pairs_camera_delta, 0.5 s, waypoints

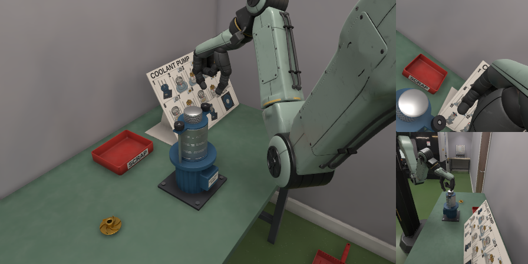R 34 -126 801, -1 81 58, -80 -35 48, 17, tips 20 29 148, 21 78 149, 8 52 88, -13 48 79. Camera 678, 1 -82 -58

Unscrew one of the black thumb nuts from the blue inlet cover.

position x=-2 y=+2 z=-2 rotation rx=+0.0 ry=-0.4 rz=-0.3 grip=+6 thumb thumb_x=-1 thumb_y=-2 thumb_z=+1 index index_x=-2 index_y=+8 index_z=+1 middle middle_x=+0 middle_y=+0 middle_z=+1 ring ring_x=+0 ring_y=+0 ring_z=+1
